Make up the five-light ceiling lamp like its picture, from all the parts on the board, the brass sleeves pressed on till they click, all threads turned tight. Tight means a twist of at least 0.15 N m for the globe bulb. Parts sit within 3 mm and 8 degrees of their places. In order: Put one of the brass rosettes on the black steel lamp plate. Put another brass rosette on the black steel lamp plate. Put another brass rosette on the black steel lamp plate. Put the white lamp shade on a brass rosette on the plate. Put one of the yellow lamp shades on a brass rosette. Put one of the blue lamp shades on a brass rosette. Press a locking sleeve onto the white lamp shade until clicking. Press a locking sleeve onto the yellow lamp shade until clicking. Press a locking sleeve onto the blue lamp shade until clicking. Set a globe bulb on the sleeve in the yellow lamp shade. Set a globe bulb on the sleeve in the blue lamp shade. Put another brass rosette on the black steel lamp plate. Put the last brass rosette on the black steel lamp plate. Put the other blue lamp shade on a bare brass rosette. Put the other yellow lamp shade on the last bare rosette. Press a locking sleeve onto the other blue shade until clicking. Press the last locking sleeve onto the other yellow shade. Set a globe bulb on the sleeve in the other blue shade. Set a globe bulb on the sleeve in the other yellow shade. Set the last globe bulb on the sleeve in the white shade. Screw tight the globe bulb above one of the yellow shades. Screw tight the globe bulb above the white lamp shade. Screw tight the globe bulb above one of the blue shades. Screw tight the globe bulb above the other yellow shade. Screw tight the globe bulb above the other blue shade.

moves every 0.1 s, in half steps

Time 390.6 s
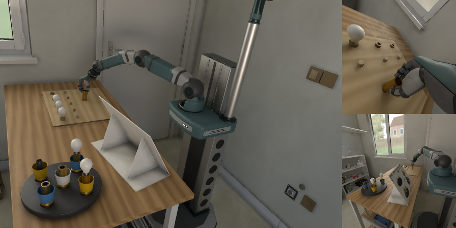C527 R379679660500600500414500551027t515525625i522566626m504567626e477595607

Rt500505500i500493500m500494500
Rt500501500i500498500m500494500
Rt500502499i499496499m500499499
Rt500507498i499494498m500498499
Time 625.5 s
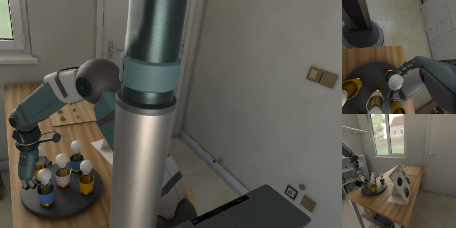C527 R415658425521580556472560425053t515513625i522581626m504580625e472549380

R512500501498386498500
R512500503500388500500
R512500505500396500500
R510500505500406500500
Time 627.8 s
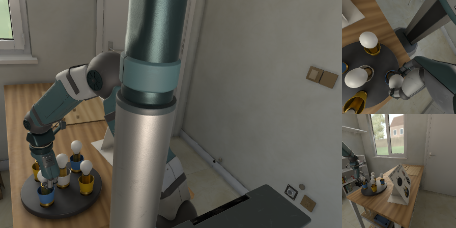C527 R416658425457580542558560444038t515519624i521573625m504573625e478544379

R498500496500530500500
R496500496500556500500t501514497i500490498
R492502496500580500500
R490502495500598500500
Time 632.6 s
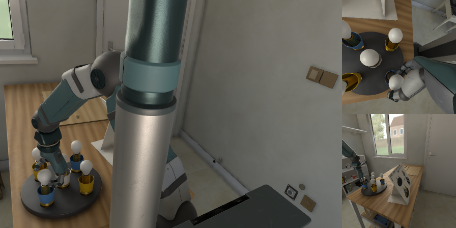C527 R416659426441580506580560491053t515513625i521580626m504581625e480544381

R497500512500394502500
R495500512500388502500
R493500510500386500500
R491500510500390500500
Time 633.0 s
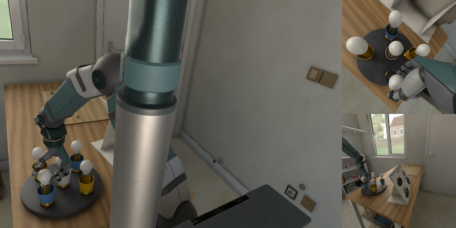C527 R415659426454580461561560551053t515513625i521580626m504581625e479546385

R492500506500396500500
R492500504500416500500
R494500502500444500500
R498500500500468500500
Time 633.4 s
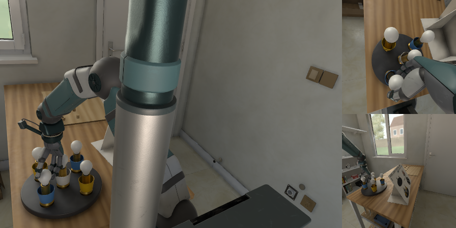C527 R415659427486580441520560577053t515513625i521580626m504581625e477549388

R500500500
R500500500
hold
hold
Rt500505500i500495500m500495500
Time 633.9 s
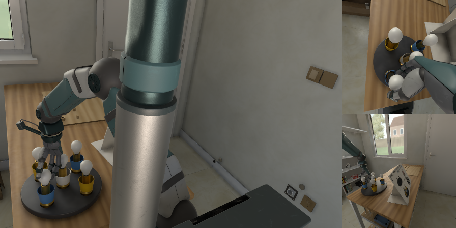C527 R415659426489580441516561578053t515513625i521580626m504581625e476550388

hold
Ri500495500m500495500
Rt500505500i500495500m500495500
Rt500501500i500494500m500495500
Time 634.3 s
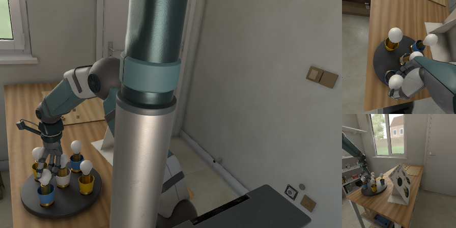C527 R415659426489580441516561578042t515517625i521574626m504574625e476550388

Rt500499500i500494500m500495500
Rt500504499i500497499m500499499
Rt501514498i500493499m500498499
Rt501522495i500489497m500495498
Rt501523495i499486497m500494498
R502500500500506500500t501522495i499485496m501492498
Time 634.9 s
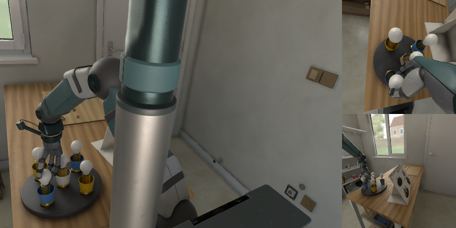C527 R415659426489580441516560578038t515519624i521572626m504572625e476550388

R504500500500520500500
R506500500500544500500
R508500498500572500500t502522495
R510502495500592500500
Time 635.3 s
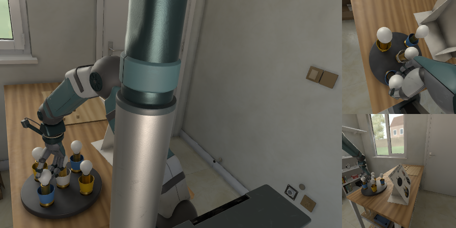C527 R415659426471580447540560569038t515519624i521572625m504572625e478548386

R510502493500606500500
R509500490500612500500
R507500488500614498500
R505500486500612498500
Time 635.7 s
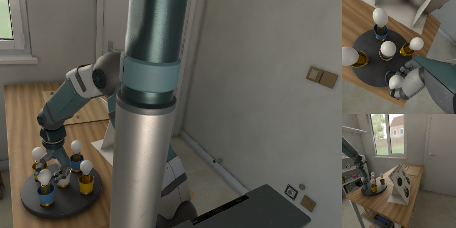C527 R416659426442580485577560520038t512520624i522571625m505573625e480545382

R503500486500604498500t507522495
R501500490500584500500
R498502494500560500500t512522495
R498502498500534500500t515522495
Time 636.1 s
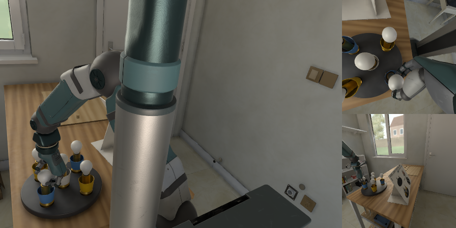C527 R416659425443580519576560475036t507520624i522571625m505572625e479544380

R500500502500514500500
Rt517522495m499494498
R500502504500502500500
Rt519522495i497485497
Rt510511499i498493499m500497500
Rt499500500i500499500m501500500
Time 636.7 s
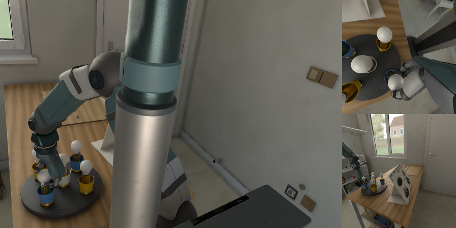C527 R416659425445580524573560468036t507520624i522572626m503570625e479544380

Rt500498500i500502500m501503500
R500500504t500496500i500504500m501505500
Rt504491500i500510500m500511500
Rt507491500i499510499m500510500
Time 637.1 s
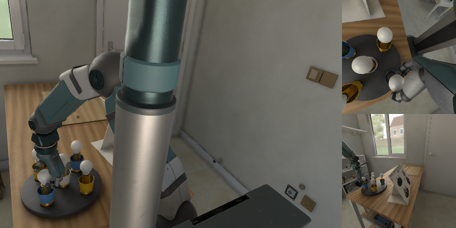C527 R416659426445580525573560467050t508513624i523579626m504578625e479544380

Rt507495501i499506500
Rm500502500
Rt503501500
Rt502501500
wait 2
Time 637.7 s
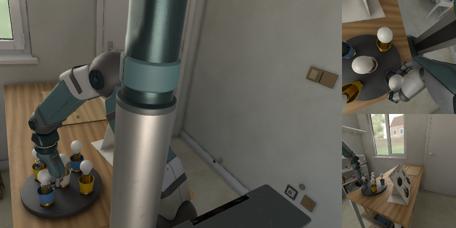C527 R416659426445580525573560467057t515511624i522583626m504582625e479544380

R502494498
R508484496
R508468496
R504446498
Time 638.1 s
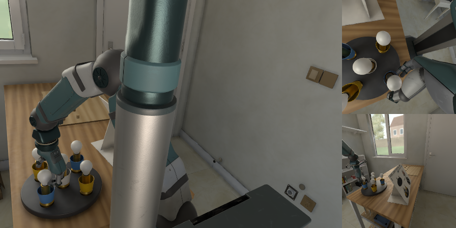C527 R417654425445580525573560467057t515511624i522583626m504582625e481542378

R500430500
R500420500
R506414494
R519410483
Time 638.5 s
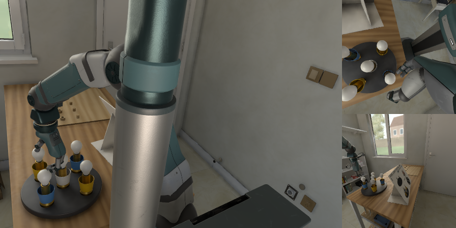C527 R418637424445580525573560467057t515511624i522583626m504582625e488537373

R531412474
R535420472
R529438477
R519460485
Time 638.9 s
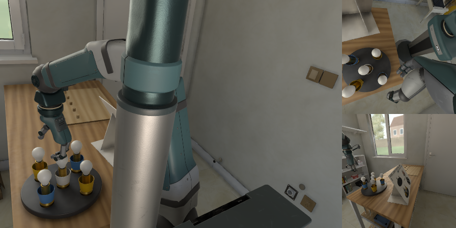C527 R425621419445580525573560467057t515511624i522583626m504582625e500532365

R510478493
hold
R502498500
hold
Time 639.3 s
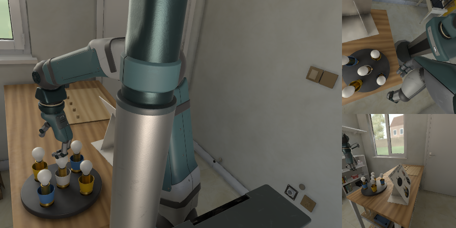C527 R426619418445580525573560467057t515511624i522583626m504582625e502531364

hold
hold
hold
hold
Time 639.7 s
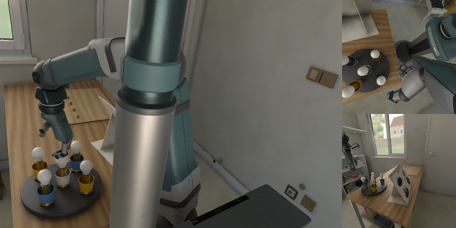C527 R426619418445580525573560467057t515511624i522583626m504582625e502531364

hold
hold
hold
hold
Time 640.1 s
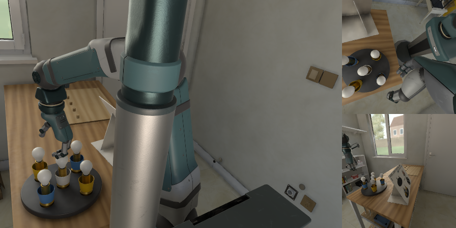C527 R426619418445580525573560467057t515511624i522583626m504582625e502531364

done
